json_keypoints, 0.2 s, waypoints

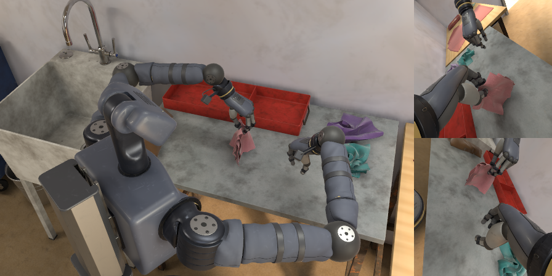R 558 -98 100, 0 -1 -100, 14 99 -1, 19, tips 15 23 124, 15 71 125, 6 43 74, -9 40 66, -21 39 60. L 523 136 132, 0 0 -100, -44 90 0, 0, tips 17 -46 121, 23 -59 125, 5 -56 124, -10 -43 56, -22 -42 51. Base. Camera -229 -694 1141, 43 59 -68, 77 -63 -6
{"right": {"points": [558.2, -96.6, 219.9, 554.9, -117.6, 100.2, 560.4, -78.7, 99.7], "thumb": [14.6, 22.8, 124.1], "index": [14.9, 70.7, 125.0], "middle": [6.3, 43.5, 74.3], "ring": [-9.5, 39.6, 65.9], "little": [-21.2, 39.3, 59.8]}, "left": {"points": [522.9, 135.5, 252.5, 518.3, 144.7, 132.5, 527.0, 126.7, 132.4], "thumb": [16.8, -45.6, 121.2], "index": [22.7, -59.1, 124.9], "middle": [4.8, -56.1, 123.7], "ring": [-10.1, -42.7, 55.8], "little": [-22.0, -42.2, 50.9]}, "base": [0.0, 0.0, 0.000]}

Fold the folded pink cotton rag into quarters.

{"right": {"points": [558.4, -96.7, 219.9, 555.2, -117.7, 100.2, 560.6, -78.9, 99.6], "thumb": [14.8, 22.1, 124.1], "index": [14.5, 70.7, 125.2], "middle": [5.9, 43.5, 74.6], "ring": [-9.5, 39.6, 66.0], "little": [-20.9, 38.6, 60.1]}, "left": {"points": [524.2, 143.1, 250.8, 520.1, 151.5, 130.7, 529.0, 133.6, 130.9], "thumb": [19.1, -64.8, 111.6], "index": [20.8, -45.3, 119.5], "middle": [5.0, -45.3, 118.5], "ring": [-10.6, -42.1, 55.9], "little": [-21.3, -41.5, 51.8]}}
